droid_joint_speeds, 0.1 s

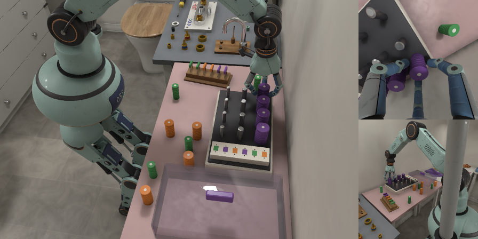R joints 1 41 81 2 46 -28, 592 -7 101, 8 3 -100, 90 42 9, 44, tips 0 -30 146, 26 15 147, -26 15 147. Torso joints 278. Base. Camera 499 -810 814, -17 65 -74, 98 18 -7

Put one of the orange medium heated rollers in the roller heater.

[0.00, -0.04, -0.01, 0.00, 0.05, 0.00, 0.67, 0.000, 0.012, 0.000, -0.019, -0.011, -0.005, 0.024, -0.015, -0.005, 0.000, 0.000, 0.000, 0.00]
